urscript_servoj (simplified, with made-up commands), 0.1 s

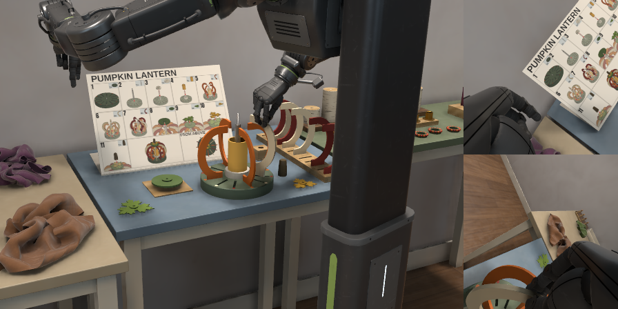R joints 49 50 -102 134 25 -40 0, 269 -37 1001, 26 6 -96, -9 100 4, 1, tips 13 31 105, 20 43 106, 5 46 105, -9 36 47, -18 35 42. L joints 44 57 -41 85 79 -60 -21, 574 334 1111, 0 0 -100, -82 57 0, 45, tips 13 0 104, 13 -79 105, 6 -37 62, -8 -34 55, -18 -32 50. Torso joints 930. Base. Camera -823 1020 1472, 71 -61 -35, -65 -76 1
right: servoj([0.8590, 0.8777, -1.7803, 2.3461, 0.4285, -0.7014, 0.0039])
right: rq_move(251)
right: set_thumb([0.013, 0.031, 0.105])
right: set_index([0.020, 0.043, 0.106])
right: set_middle([0.005, 0.046, 0.105])
right: set_ring([-0.009, 0.036, 0.047])
right: set_little([-0.018, 0.035, 0.042])
left: servoj([0.7613, 0.9970, -0.7122, 1.4903, 1.3754, -1.0490, -0.3677])
left: rq_move(111)
left: set_thumb([0.013, 0.000, 0.104])
left: set_index([0.013, -0.079, 0.105])
left: set_middle([0.006, -0.037, 0.062])
left: set_ring([-0.008, -0.034, 0.055])
left: set_little([-0.018, -0.032, 0.050])
set_torso([0.930])
set_base([0.000, 0.000, 0.0000])

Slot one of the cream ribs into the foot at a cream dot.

right: servoj([0.8373, 0.8694, -1.7790, 2.3238, 0.4033, -0.6913, 0.0061])
right: rq_move(255)
right: set_thumb([0.016, 0.047, 0.099])
right: set_index([0.019, 0.039, 0.104])
right: set_middle([0.005, 0.041, 0.103])
right: set_ring([-0.009, 0.035, 0.047])
right: set_little([-0.018, 0.035, 0.043])
left: set_middle([0.006, -0.037, 0.063])
left: set_little([-0.017, -0.032, 0.049])
